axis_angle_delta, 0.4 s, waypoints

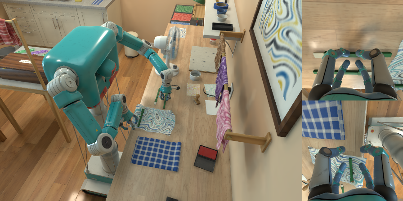R 265 -99 986, 26 1 -96, -69 71 -18, 49, tips 0 -31 123, 31 0 123, 0 31 123, -32 0 123. L 420 255 929, -1 0 -100, 74 -68 0, 24, tips 0 19 121, 18 0 121, 0 -18 121, -18 0 121. Base. Camera 582 -909 2011, -16 71 -69, 98 22 -1

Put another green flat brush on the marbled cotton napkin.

right gripper: 5.0; thumb: 0.0 0.0 0.0; index: 0.0 0.0 0.0; middle: 0.0 0.0 0.0; ring: 0.0 0.0 0.0
left position: -0.1 0.0 -0.8; rotation: 0.11 -0.95 -0.31 0.1; gripper: 2.8; thumb: 0.0 0.2 0.2; index: 0.4 0.0 0.2; middle: 0.0 -0.4 0.3; ring: -0.3 0.0 0.2
base: 0.0 0.0 0.0
